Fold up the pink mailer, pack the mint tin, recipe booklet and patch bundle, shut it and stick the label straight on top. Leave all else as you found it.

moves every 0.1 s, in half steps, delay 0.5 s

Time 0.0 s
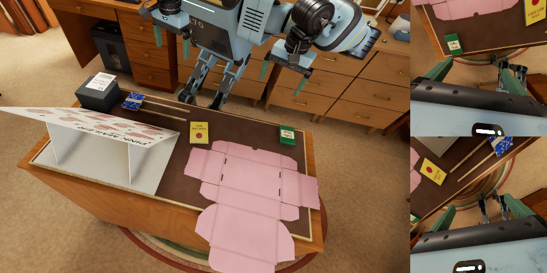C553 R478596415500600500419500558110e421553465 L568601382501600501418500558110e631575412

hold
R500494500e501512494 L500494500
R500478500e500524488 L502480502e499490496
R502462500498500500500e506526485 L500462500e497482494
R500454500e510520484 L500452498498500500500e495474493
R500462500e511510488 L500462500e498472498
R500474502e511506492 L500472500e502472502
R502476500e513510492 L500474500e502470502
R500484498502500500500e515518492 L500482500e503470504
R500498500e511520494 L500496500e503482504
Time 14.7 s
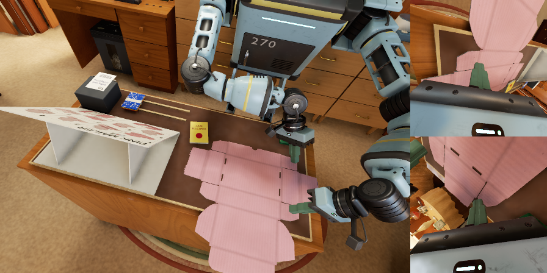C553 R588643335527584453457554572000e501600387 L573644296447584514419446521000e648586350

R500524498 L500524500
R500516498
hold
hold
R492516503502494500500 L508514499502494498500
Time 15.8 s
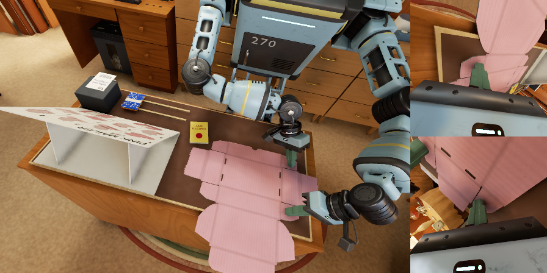C553 R588650335531583453456556570000e499603389 L573651296446583512419445519000e647590351

R427520514505480505500e439484523 L512518529501486496500
R431520514505484505500e447488523 L504518530503488495500
R439520510503488508500e456488520 L500518530505490495500
R459520508503492506500 L499518522
R472520504 L498518516
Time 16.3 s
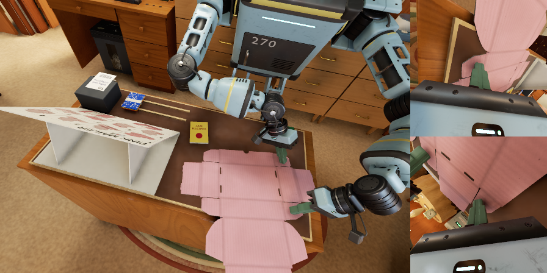C553 R579649338539582458444557560000e487601392 L577651297444583504418444508000e657590353

hold
hold
R468518500505498507500 L496516517504498497500e504496499
R450518501505492507500 L493516525504494497500
R434520501503488508500 L490518534504492497500
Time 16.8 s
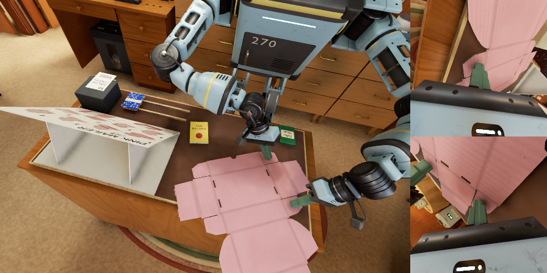C553 R568649341545582465435558550000e475597397 L579651302444583497417444499000e664589355

R423522500503484506500 L489518540504490497500
R415522500503482506500 L486518548506486497500
R411522500503480508500 L482520559506486497500
R414522504503478508500e463482527 L481520567504486499500
R414522506503478508500e464484529 L478520578506484499500
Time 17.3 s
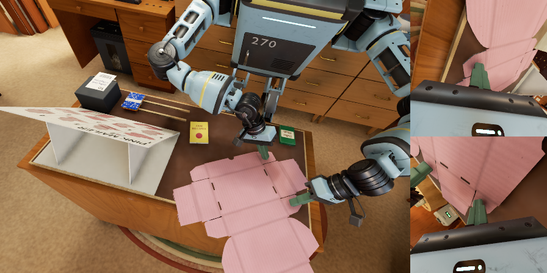C553 R565649342547582467433557548000e472596398 L578651303445583496417445497000e666588355

R414522506503478506500e470492528 L471520585506484497500
R416522508503478506500e473496526 L466520591506484497500
R423522511503478508500 L465520596506484499500
R431522515503478508500 L465520596508486499500
R442522518503478508500 L468520593506488499500
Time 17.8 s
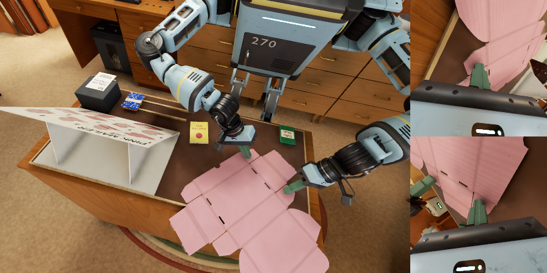C553 R548649342552582476425557534000e462592405 L576651314446583488418444486000e671586356

R452522521503482508500 L470520589506488499500e480530503
R465524521503484508500 L475520582506490499500e480528501
R472518520503486508500 L480516571508494499500e480524501
R480496517 L485492553508498499500e488508498
R485470508503498508500 L487468526506502499500e491484491
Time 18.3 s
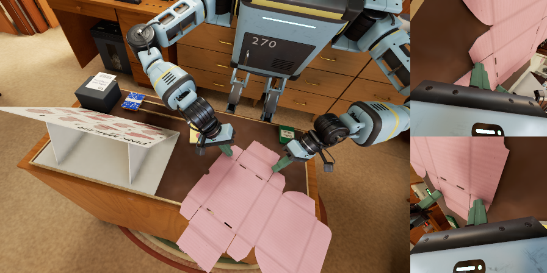C553 R531649345557582488420558515000e454591412 L569651335449583478422445471000e672590358

R490450485501502510500 L481452482501514504500
R493452463502504516540 L475460453501528508500
R490476443505508524540 L469480438502538512500e492462487
R486500429506510527540 L464494432500540512500e480466485
R484510426504510530540 L464502432498540512500e470482486
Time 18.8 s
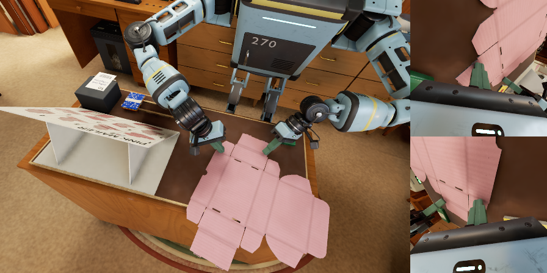C553 R525649349555583496417555507000e452588414 L564649350451584476424445464000e668592357

R484510429504510530540 L465502436498538512500
R486510431504510530529 L469504438497538510500
R485510431504510530500 L469504440497538510500
R485508431504510530500 L469504440497538510500
R485506437504508526500e583484454 L470504446499534510500
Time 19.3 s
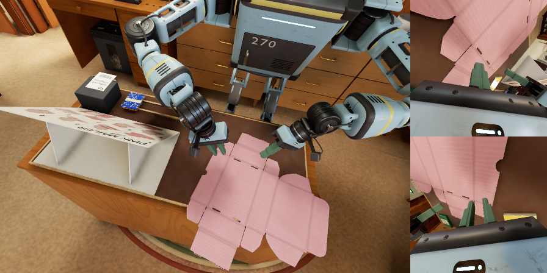C553 R522641336539592496409539513033e462581401 L557643336440579492422439486000e664584353

R493506463500504516500 L481502468499520508500
R496502486499502506500
L502500500
hold
hold
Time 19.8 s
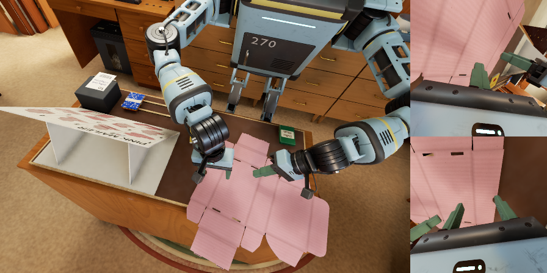C553 R518643319515599498404515522069e478578389 L549643321433573511428432511000e653589352

hold
R502502500 L500502500
L500502500500502500500
R502502500
hold
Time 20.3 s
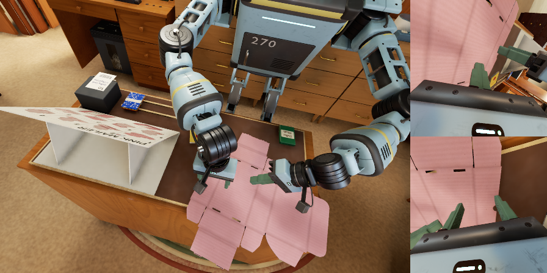C553 R517644314508600498403508525069e485577386 L547643318431571517432429517000e647592352

hold
R500500502 L498502498500502500500
R499500506500502500500 L482504488500512498500
R498502512500506500500 L469508480500526498500
R496502517500508500500 L467516480500526500500
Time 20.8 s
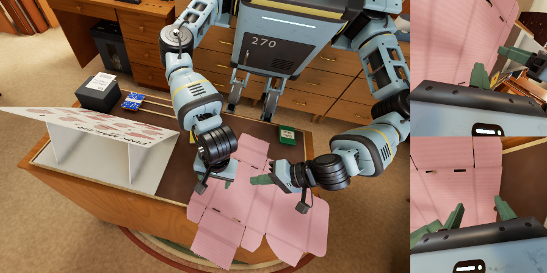C553 R517644314508600498403508525069e485577386 L547644317431571518432429518000e647592352

R495502521500510500500 L476528487500518500500
R495502523500512500500 L489536493500510500500
R495502525500512500500 L498540498
R497502525500512500500 L508530515
R497502525500512500500 L517518536
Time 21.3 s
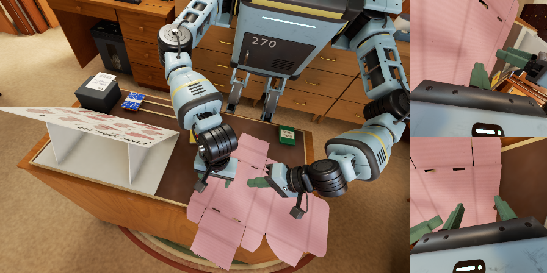C553 R517644316508600498404508527069e482577387 L542645315434571526434429526000e632593352

R497502521502510500500 L528520557
R496502517502508498500 L532520568
R498510512500506498500 L523522553
R499524506 L509526525
R500534500 L501528508
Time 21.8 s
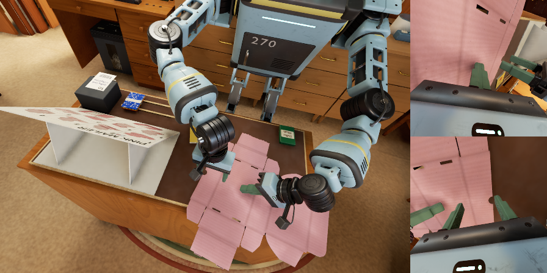C553 R516644322507600496408508538069e475577391 L540650315435570529437428530000e630596354

R500536498 L498530502
R500528498e506506497 L498530500
hold
hold
R509514489
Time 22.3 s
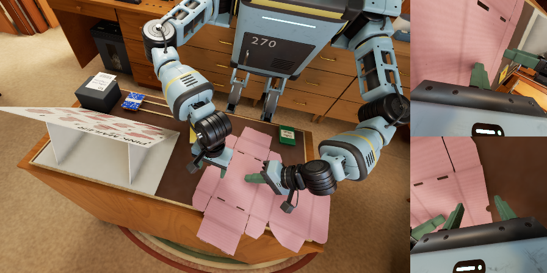C553 R515648325508600496410509543069e473579392 L545651323434570529437428530000e640598354

R516512482500500498500
R523510477
R525510478
R518506485
R511502490
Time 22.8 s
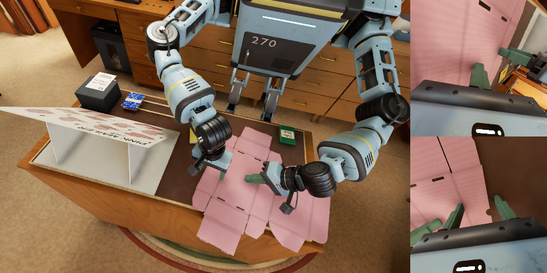C553 R516650325506600497410507543070e475579391 L545651323435569530437428530000e639598354

R511494490499498496500
R511488490500498500500
R513484490500498502500
R515482490501498504500
R516482488503498508500
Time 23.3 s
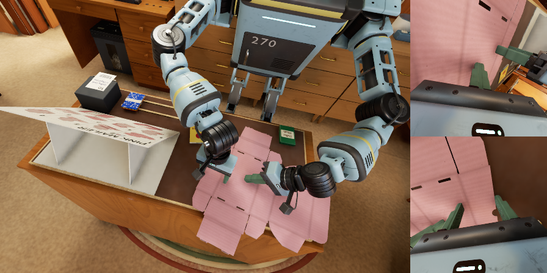C553 R518651323505600498410505544071e479579389 L545651323435569530437428530000e639598354

R516482488503500506500
R499486496495500493500
R480496505489498477500
R477516507491498479500
R484534504496500488500
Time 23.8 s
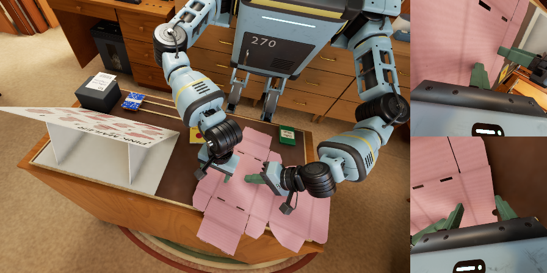C553 R519648323500600500410500543071e482577387 L545651323435570531437428530000e639598354

R505528495497500494500
R515514490
R518504487500500498500
R518502487499500496500e513496492
R514492488497500492500
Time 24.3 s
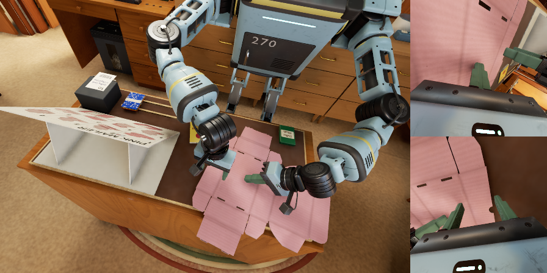C553 R516647324507600496410508543069e475578391 L545651323435569531437428530000e639598354

R516482488494500487500
R518472487491498481500
R520466487489498477500
R526464484487498476500
R534464481487500476500
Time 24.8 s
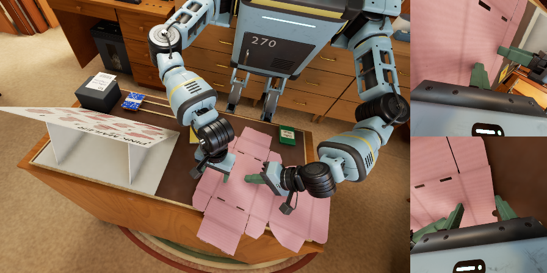C553 R518650323509599496410510543071e476580391 L545651323435570531437428530000e639598354

R543468476489500479500
R547478475494500487484
R545490476
R545502476
R545514476499500496500e536506481
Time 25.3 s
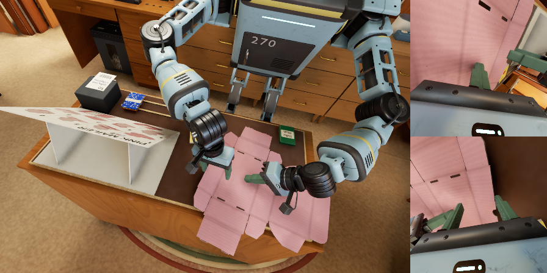C553 R520643322522597490413524542072e471579394 L545651323435570531437428530000e639598354

R541526478497500494500e530508484
R534534481497500494500e527518488
R528534484497500494500e523522493
R520538487
R520546487
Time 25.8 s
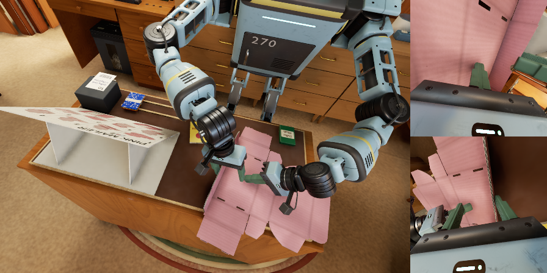C553 R531638317530594485415534541070e477579390 L545651323435569531437428530000e639598354

R519546489
R517544490
hold
R515540490497498492500
hold
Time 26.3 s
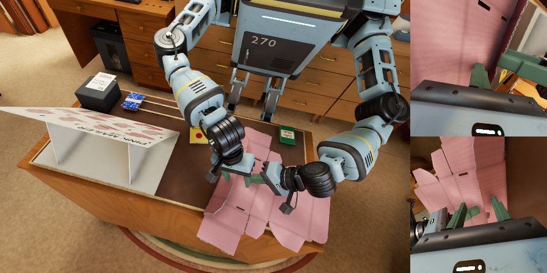C553 R536642315532593484416536541056e481581389 L545651323435570530437428530000e638598354

hold
hold
hold
hold
hold
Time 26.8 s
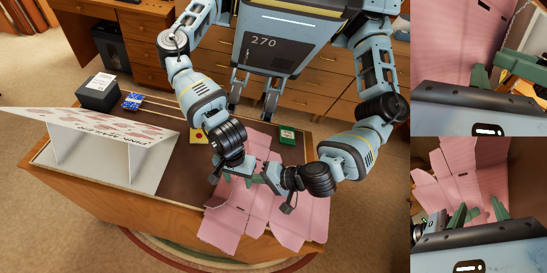C553 R537643314531594485415534541056e482582388 L545651323435570530437428530000e638598354

hold
hold
hold
R496502501500498500500
R479482509505498509519
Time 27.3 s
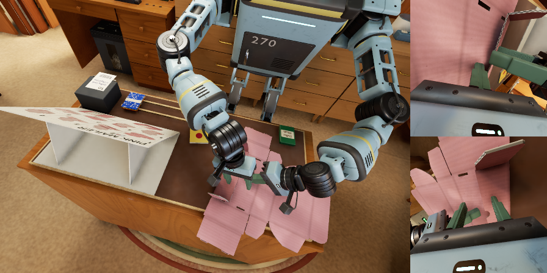C553 R538645314532594485416535541056e483583388 L545651323435570530437428530000e639598354

R456478518511498525500
R437488525517500536500
R450514519517500536500
R473540508514500528500e536496483 L498524500
R490548501509500519500 L497498496e499486494
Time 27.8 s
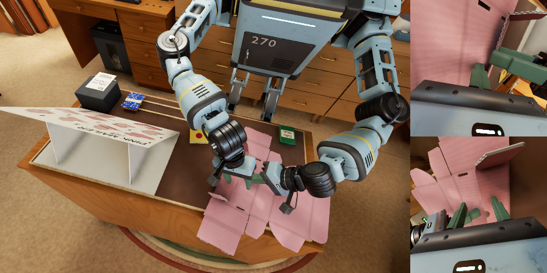C553 R537643314530594486415533540056e482581388 L545651323435569531437428530000e639598354

R496542499506500511500 L497466492
R500536500 L507436481497500492500
R500530502 L526428470494500487540
R500522502 L561448447489500477540
L593478427483500466540e516440486
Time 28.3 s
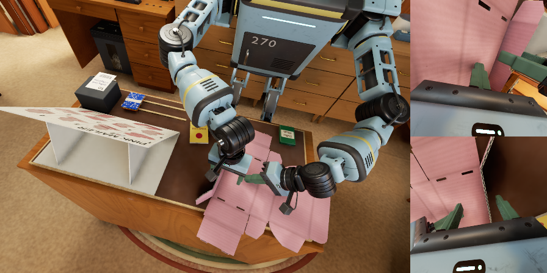C553 R527645319505600498410506543075e485577385 L545651323435569531437428530000e639598354

L611490414480500458540e510440486
L612488416480500458540e498448488
L611488414482498458540e489454493
L606492419482498460539e483462494
L590510433485500466500
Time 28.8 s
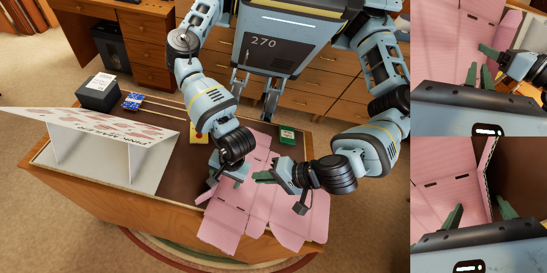C553 R526651319501600499410502543074e489579385 L553637314446580526428440534025e642583349

L570530450489502475500
L546552467494500483500
L531560480495500491500
L513542490
L505516495
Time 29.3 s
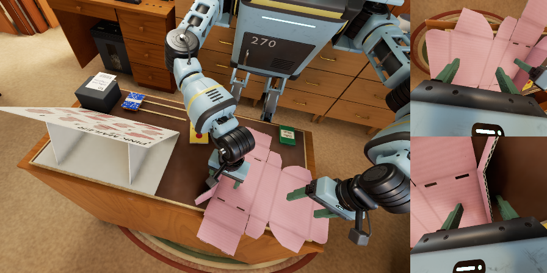C553 R526651319502600499410502543074e488579385 L580634294475596511413473541089e641574348

hold
hold
hold
hold
L499502496
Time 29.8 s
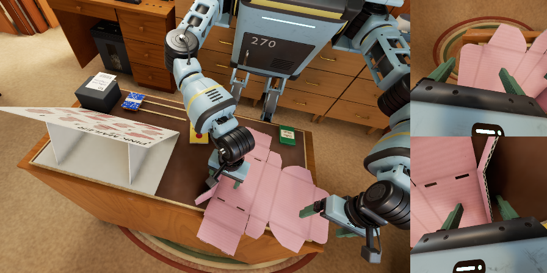C553 R526651319502600499410502543074e488580385 L592645286489599505410488543100e637577348

hold
hold
L500504498
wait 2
L500520500
L502536502
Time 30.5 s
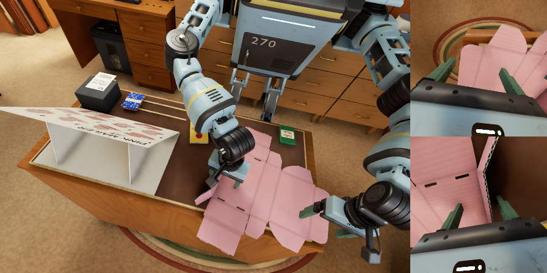C553 R526651319502600499410502543074e488580385 L591645286489599505410488543100e637577348

L504544501
L502540500
L492526503
L485510506
L479502507
L481502507
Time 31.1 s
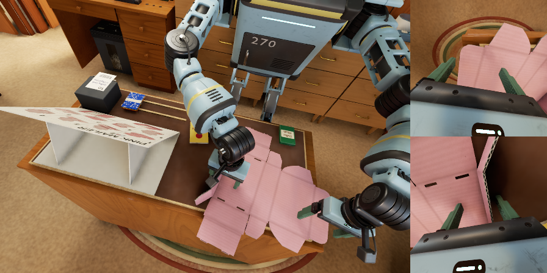C553 R526651319502600499410502543074e488580385 L592649287489599505410488542100e637581349

L483502506
L485500506
L485490506
L485480506505500505500
L483476506e504482499
